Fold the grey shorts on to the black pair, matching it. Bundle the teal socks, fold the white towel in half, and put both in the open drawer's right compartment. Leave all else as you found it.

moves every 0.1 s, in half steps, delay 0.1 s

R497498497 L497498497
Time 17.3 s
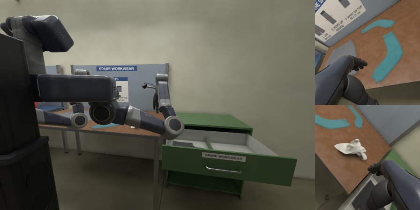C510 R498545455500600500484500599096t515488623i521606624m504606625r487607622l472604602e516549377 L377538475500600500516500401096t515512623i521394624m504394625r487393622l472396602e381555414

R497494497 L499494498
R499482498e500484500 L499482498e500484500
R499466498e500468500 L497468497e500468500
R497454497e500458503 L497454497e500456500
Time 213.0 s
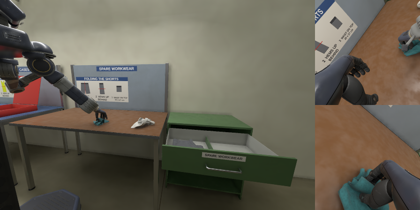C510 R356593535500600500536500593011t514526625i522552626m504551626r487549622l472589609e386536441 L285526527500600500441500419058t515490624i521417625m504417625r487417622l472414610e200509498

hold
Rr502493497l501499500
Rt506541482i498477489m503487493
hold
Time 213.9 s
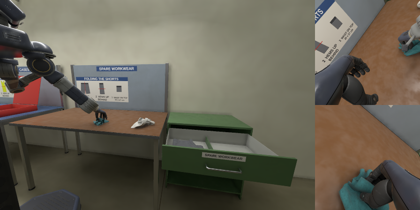C510 R356593535500600500536500593009t513526625i521551626m502550626r487548622l473586610e386536441 L285526527500600500441500419058t515490624i521417625m504417625r487417622l472414610e200509498

Rt506544481
hold
R500506497
hold
hold
Rt506545480
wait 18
R499498496502500499500
R501488494
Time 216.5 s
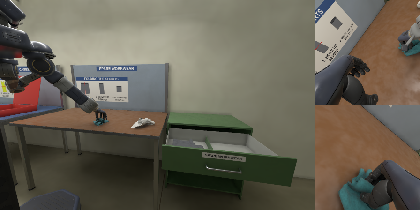C510 R356592535500600501536499593009t514526625i522550626m502550627r487548622l473585610e386536441 L285526527500600500441500419058t515490624i521417625m504417625r487417622l472414610e200509498

R502478496504500499500
R500470497506500498500
R497468497506500498500
R500466497506500498500
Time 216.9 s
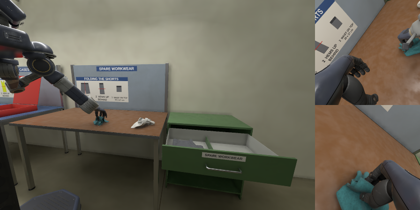C510 R356588535502600503536496593009t514526625i522550626m502550627r487548622l473585610e387536440 L285526527500600500441500419058t515490624i521417625m504417625r487417622l472414610e200509498

R500468497506500498500
R500470497509500498500
R500468497515502496500e505500491
R502468499518502493500m503486492
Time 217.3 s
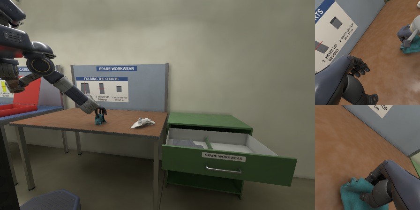C510 R356580535504599511536488592009t514526625i522550626m502550627r487548622l473585610e388536438 L285526527500600500441500419058t515490624i521417625m504417625r487417622l472414610e200509498

R501468502519500492500
R501468502521500491500
R501470504522500492500
R502474506522500492500
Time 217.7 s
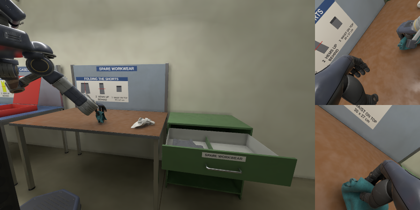C510 R356574536510596525535474590009t514526625i522551626m504550627r487548622l473585610e388537435 L285526527500600500441500419058t515490624i521417625m504417625r487417622l472414610e200509498

R502482506521500491500
R504488505521500491500
R504494505522500492500e493510482
R504500505522500492500
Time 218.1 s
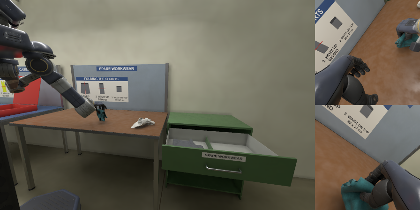C510 R357570539516590541533456583009t514526625i522551626m504550627r487548622l473585610e386540430 L285526527500600500441500419058t515490624i521417625m504417625r487417622l472414610e200509498

R504502505522500492500
R503500503522500492500
R504500505521500491500
R501502504521500491500
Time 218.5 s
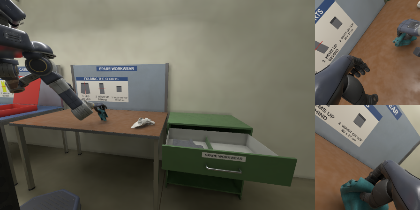C510 R358570541521581555529441575009t514526625i522551626m504550627r487548622l473585610e383543426 L285526527500600500441500419058t515490624i521417625m504417625r487417622l472414610e200509498

R503502503518500493500
R503500500512500496500
hold
R499500498503500500500
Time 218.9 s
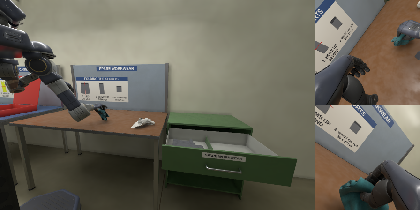C510 R358570542524575562527433570009t514526625i522551626m504550627r487548622l473585610e381544424 L285526527500600500441500419058t515490624i521417625m504417625r487417622l472414610e200509498

hold
R500498497
hold
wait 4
R502504499
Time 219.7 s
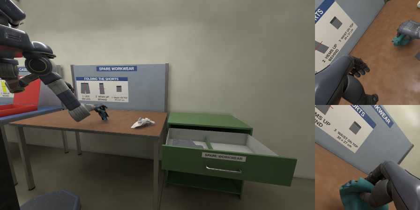C510 R358570542524574562527433569009t514526625i522551626m504550627r487548622l473585610e381544424 L285526527500600500441500419058t515490624i521417625m504417625r487417622l472414610e200509498

R500512497502500499500e502498506
R499518496
R499520496504500499500
R499522496
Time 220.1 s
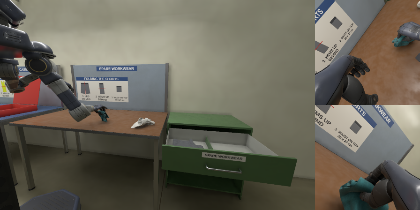C510 R358574542524573563527432568009t514526625i522551626m504550627r487548622l473585610e381544424 L285526527500600500441500419058t515490624i521417625m504417625r487417622l472414610e200509498

R498520494
R498518494502502499500
R499518493503502497500
R501518492
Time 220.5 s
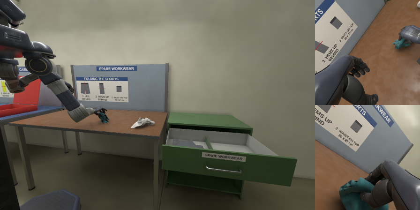C510 R358579541526572564526431567009t514526625i522551626m504550627r487548622l473585610e379545424 L285526527500600500441500419058t515490624i521417625m504417625r487417622l472414610e200509498

R498516491503500500500
R497516490
R496514485502500499500
R495514481
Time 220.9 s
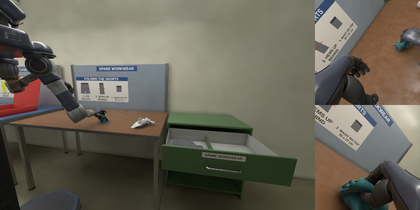C510 R357582539526572565526430567009t514526625i522551626m504550627r487548622l473585610e378546423 L285526527500600500441500419058t515490624i521417625m504417625r487417622l472414610e200509498

R495514481502500499500
R494512479
R492510478503500500500
R494508479
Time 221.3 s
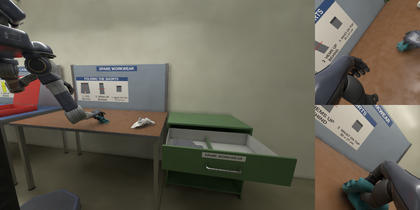C510 R356585535526571566526429566009t514526625i522551626m504550627r487548622l473585610e378547420 L285526527500600500441500419058t515490624i521417625m504417625r487417622l472414610e200509498

R495508481
R494506479502500499500
R492506478
R492506478
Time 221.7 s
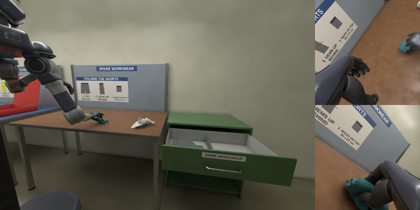C510 R354587531526570566525429565009t514526625i522551626m504550627r487548622l473585610e378547418 L285526527500600500441500419058t515490624i521417625m504417625r487417622l472414610e200509498

R494506479
R494506479
R492506478
R492504478503500500500
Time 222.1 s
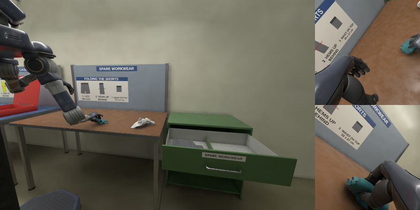C510 R352589526526570566525429565009t514526625i522551626m504550627r487548622l473585610e378547416 L285526527500600500441500419058t515490624i521417625m504417625r487417622l472414610e200509498

R492504478
R492506478
R494504479
R495502484
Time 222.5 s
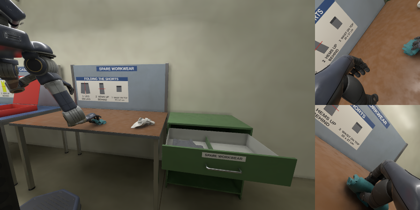C510 R351590522526569567525428565009t514526625i522551626m504551627r487548622l473585610e379546415 L285526527500600500441500419058t515490624i521417625m504417625r487417622l472414610e200509498

R497502487
hold
hold
hold
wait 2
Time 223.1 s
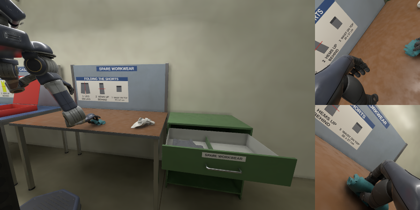C510 R350590521526570567525428565009t514526625i522551626m504551627r487548622l473585610e380546414 L285526527500600500441500419058t515490624i521417625m504417625r487417622l472414610e200509498

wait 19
R499498498t506542483i497479490m501488493r501496498
R499496498t503524492i499498499m500503498r500508500
R500494497t502497499i500519501m500524501r499525501
R502494496500502497500t502483500i500528500m502528499r500529500
R499494496t501479500i499525498m502521498r500526498
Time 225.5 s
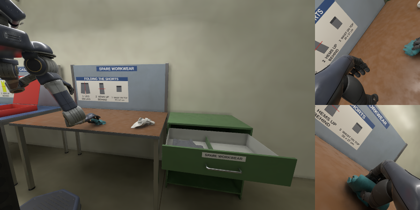C510 R350589520527569567525428565030t515524624i522568627m503571628r487570623l472585610e380546414 L285526527500600500441500419058t515490624i521417625m504417625r487417622l472414610e200509498

R499494496500500500500t500483500i499518497m502513497r500513498
R501496494t500495500i500506499m501506499r500506499
R501494494i500501500
R498494494498500501500t500502500
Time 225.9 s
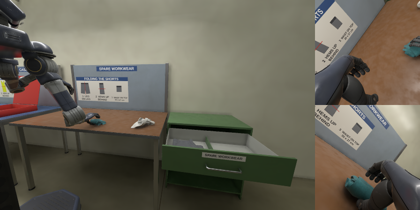C510 R350588520527569567525428565059t515509625i521584625m504583625r487583622l473585610e380546414 L285526527500600500441500419058t515490624i521417625m504417625r487417622l472414610e200509498

R497494493497500503500
R497494490497500503500t500501500
R497494487496500501500m500499500
R496494485496500501500
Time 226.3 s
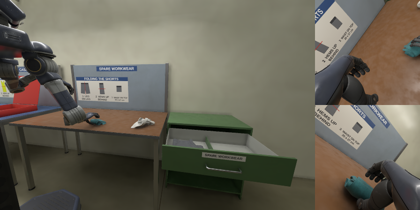C510 R349587518526572565526430567057t515511624i521583625m504583625r487584622l473585610e382545413 L285526527500600500441500419058t515490624i521417625m504417625r487417622l472414610e200509498

R495494484496500501500
R495494484494500502500
R493494482493500503500
R495492481491500505500
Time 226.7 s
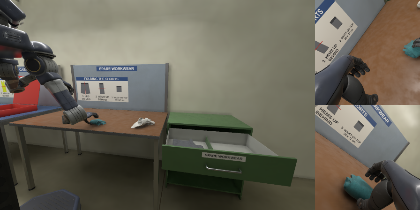C510 R348586515525575561527434570057t515511625i521583625m504583626r487584622l473585610e383544412 L285526527500600500441500419058t515490624i521417625m504417625r487417622l472414610e200509498

R494490479488500504500
R494488479485502504500
R492486481482500507500
R493478485481500508500
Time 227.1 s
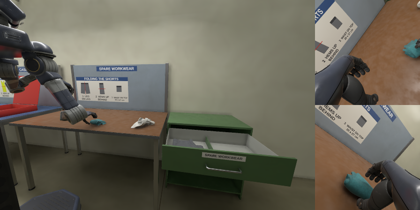C510 R346585511522581554530442576057t515511625i521583625m504583626r487584622l473585610e385544411 L285526527500600500441500419058t515490624i521417625m504417625r487417622l472414610e200509498

R497468490481500508500
R499458493479500509500
R502450499476500509500e481512495
R502440509475500510500e461522503
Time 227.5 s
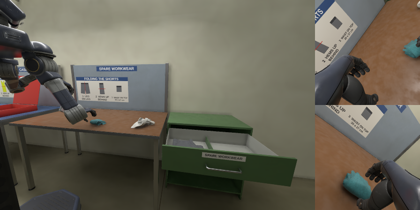C510 R346577508516590540533457584057t515511625i521583625m504583626r487584622l473585610e385543410 L285526527500600500441500419058t515490624i521417625m504417625r487417622l472414610e200509498

R505434516475500510500e448526519
R509438521478500508500e459518541
R513446526479500506500e493500568
R515446531481500508500e526478592
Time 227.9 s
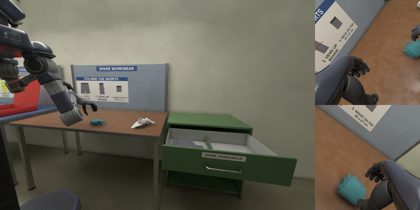C510 R347563513509597521536478591057t515511625i521583625m504583626r487584622l473585610e377547418 L285526527500600500441500419058t515490624i521417625m504417625r487417622l472414610e200509498

R519440539479500509500e539460608
R518438542479500509500e533450607
R514446540479500509500e523448592
R510460531482500507500
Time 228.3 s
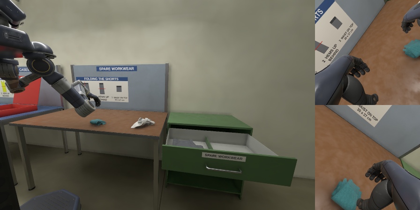C510 R350552520503600506536493593057t515511625i521583625m504583626r487584622l473585610e383540436 L285526527500600500441500419058t515490624i521417625m504417625r487417622l472414610e200509498

R503480513
R503494500498502501500
hold
hold
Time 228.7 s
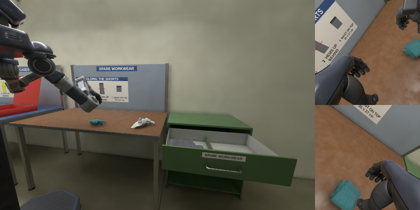C510 R351548523501600499537500593057t515511625i521583625m504583626r487584622l473585610e385534445 L285526527500600500441500419058t515490624i521417625m504417625r487417622l472414610e200509498

B500499500
B501495501
R500500497 B502488503
B503480505
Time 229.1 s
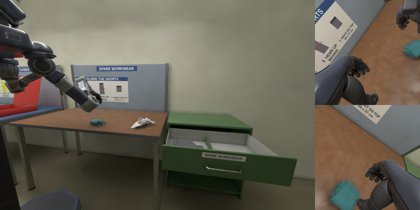C510 R352548523501600500537500593057t515511625i521583625m504583626r487584622l473585610e385534445 L286526527500600500441500419058t515490624i521417625m504417625r487417622l472414610e200509498

B504473506
B505466507
B506460508
B507455509
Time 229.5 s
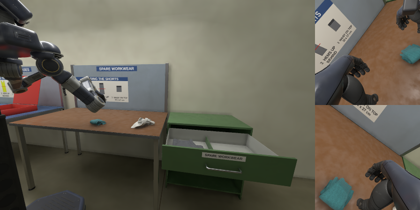C510 R365548521501600500535500594057t515511625i521583625m504583626r487584622l473585610e401535443 L299526524500600500443500418058t515490624i521417625m504417625r487417622l472414610e214509493

B508450511
B509445512
B510441513
B510437513
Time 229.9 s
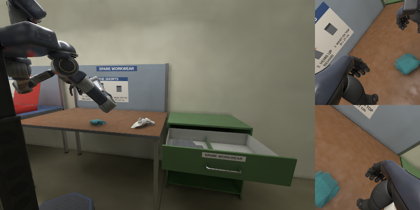C510 R381548519501600500532500595057t515511625i521583625m504583626r487584622l473585610e417534443 L316526520500600500445500416058t515490624i521417625m504417625r487417622l472414610e229509487

B511434514
B511432515
B511432515
B511431515
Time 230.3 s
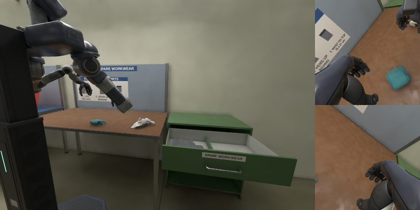C510 R410548517501600500527500596057t515511625i521583625m504583626r487584622l473585610e451534443 L344526514500600500450500414058t515490624i521417625m504417625r487417622l472414610e262509476

B511431515
B511432515
B511434514
B511436514
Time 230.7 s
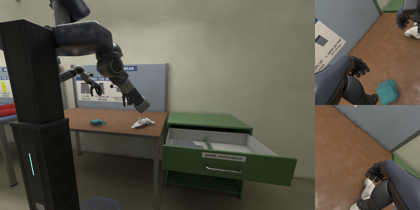C510 R432548516501600500523500597057t515511625i521583625m504583626r487584622l473585610e473534444 L366526511500600500453500412058t515490624i521417625m504417625r487417622l472414610e282509470

B510439513
B509443512
B508448511
B507453510
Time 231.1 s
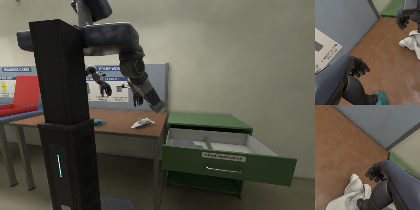C510 R457548517500600500519500598057t515511625i521583625m504583626r487584622l473585610e504534447 L391526509500600500457500410058t515490624i521417625m504417625r487417622l472414610e312509464

B507458509
B506464508
B505471507
B503477505
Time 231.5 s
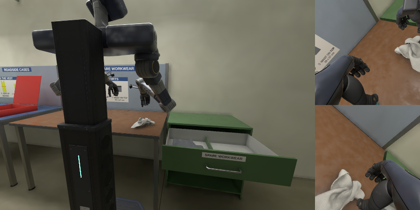C510 R470548518500600500516500599057t515511625i521583625m504583626r487584622l473585610e519534449 L405526508500600500460500409058t515490624i521417625m504417625r487417622l472414610e327509461

B502484503
B501492502
hold
hold
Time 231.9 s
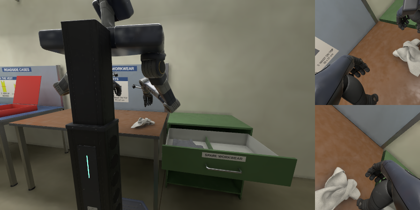C510 R474548518500600500516500599057t515511625i521583625m504583626r487584622l473585610e524534449 L409525507500600500460500408058t515490624i521417625m504417625r487417622l472414610e331509460

hold
hold
hold
R515498493501496502500 L517508496500504500500t500496500i500503500m500503500r500503500l500502500
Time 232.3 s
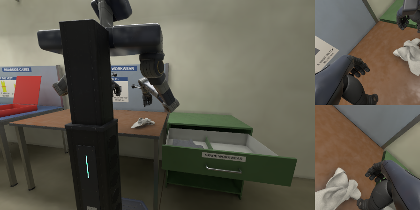C510 R473548518501600500516500599057t515511625i521583625m504583626r487584622l473585610e523534449 L408526508500600500460500408058t515490624i521417625m504417625r487417622l472414610e331509460

R525494490503490500500 L527522496500508500500t500494500i500505500m500505500r500505500l500504500
R534492488506484501500 L539534494500512500500i500505500m500505500r500505500
R543492486507482502500 L546542493500514500500t499500500i500501500m500501500r500504500l500504500
R547490485506482501500 L551546492500516500500t500491499i500505499m500502499l500503500
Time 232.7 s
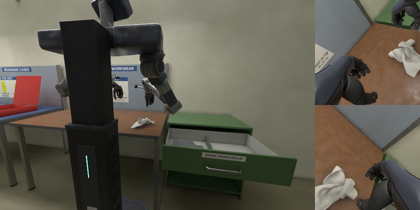C510 R479547516500600503507497600057t515511625i521583625m504583626r487584622l473585610e527536444 L415532507500600500454500411048t515485624i521422625m504421625r487421622l472418610e334512462

R546490483506480501500 L548548492501516502500t500498500i500502500m500502500l500501500
R544492485507480502500e525506451 L546550493503516500500t501491499i500505500m500503500l500501500e518518506
R543492486507480502500 L543550493502516499500t500502501i500500501m500501501
R543490486507480499500 L541550493500514500500i500499500
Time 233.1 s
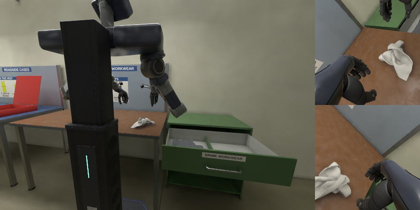C510 R489545514498600508492492599057t515511625i521583625m504583626r487584622l473585610e532539433 L425543506499600500443500418039t515479624i521426625m504424625r487423622l472421610e339517464

R541492484507480499500 L540550496500516500500
R540492486506480501500 L537552495500516500500t500502500
R540492486506480501500 L536552494502516499500
R540494486507480502500 L536554494500514497500
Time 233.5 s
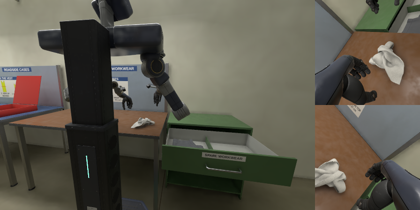C510 R499543511496599513474486596057t515511625i521583625m504583626r487584622l473585610e535540421 L435556505499600500432500426044t515483625i521424625m504423626r487423622l472421610e344523464

R539494484507478505500 L536556494499512498500e518514503
R537492485508476504500 L536558494500512500500
R538492487508476504500 L535558495502512499500
R537492485508476504500 L531560493502512499500
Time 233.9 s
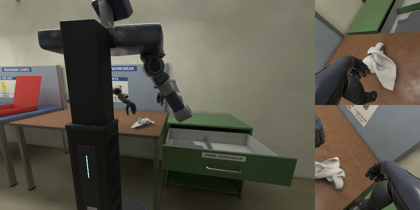C510 R506542508491598517461481590057t515511625i521583625m504583626r487584622l473585610e536540415 L442567504500600500426499432044t515483625i521424625m504423626r487423622l472421610e347525465

R535492487508476504500 L526560494500512500500
R533496486509476505500 L520560496500512500500
R533498486509474505500e514492486 L514558499502510499500
R531498485509472505500 L509558498502506499500
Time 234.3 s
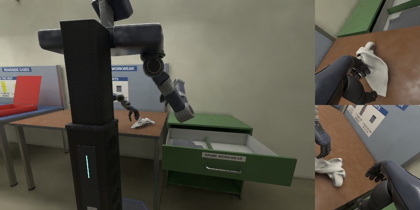C510 R514541506484596522446473579057t515511625i521583625m504583626r487584622l473585610e538539411 L448581504500600500420500439044t515483625i521424625m504423626r487423622l472421610e352529464

R530498486508474506500 L506554498e510512497
R522500490507478505500 L503542497
R512500493505484503500 L499528498
R503498495 L497514500
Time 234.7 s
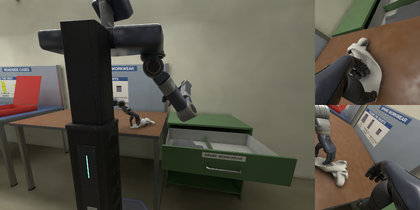C510 R520541504475594524433466565057t515511625i521583625m504583626r487584622l473585610e541537410 L449593504500600500419500441044t515483625i521424625m504424626r487423622l472421610e354533463

R500498497500498500500
hold
hold
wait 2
R496498498
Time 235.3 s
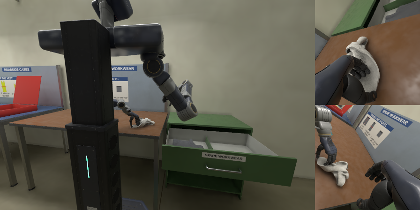C510 R520541503475594524432466565057t515511625i521583625m504583626r487584622l473585610e541537410 L449593504500600500420500441044t515483625i521424625m504424626r487423622l472421610e354533463

R493498498
hold
hold
hold
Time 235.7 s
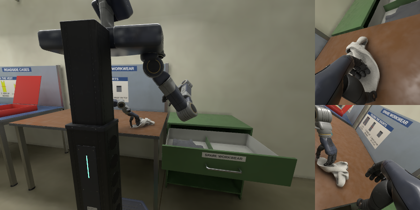C510 R520541503475594524432466565057t515511625i521583625m504583626r487584622l473585610e541537410 L449593504500600500420500441044t515483625i521424625m504424626r487423622l472421610e354533463

L499500498
L499504498
L499506498
L499508498
L499508498
L497508497
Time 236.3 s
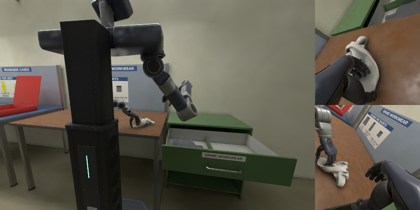C510 R520541503475594524432466565057t515511625i521583625m504583626r487584622l473585610e541537410 L449594504500600500420500441044t515483625i521424625m504424625r487423622l472421610e354533462

L497508497
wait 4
L496508498
hold
hold
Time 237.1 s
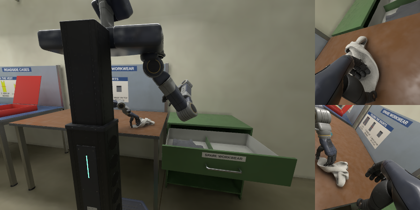C510 R520541503475594524432466565057t515511625i521583625m504583626r487584622l473585610e541537410 L450594504501600501420501441044t515483625i521424625m504424625r487423622l472421610e355533462

Lt500494500i500505500m500504501r500505500l500503500
hold
Lr500505500l500503500
Lt500495500i500505500m500504500r500505500l500504500
Lt500495499m500504500r500505500
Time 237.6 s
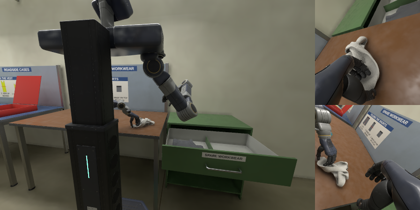C510 R520541503475594524432466565057t515511625i521583625m504583626r487584622l473585610e541537410 L450594504501600501419501441035t515478625i521428625m504427625r488428622l472424610e355533462

Lt500495500i500505500m500504501r500505500l500504500
Lt500496500i500505500m500503501r500505500l500504500
Lt500497500i500505500m500503501r500505500l500505500
Lt500496500i500505500m500504501r500506500l500505500
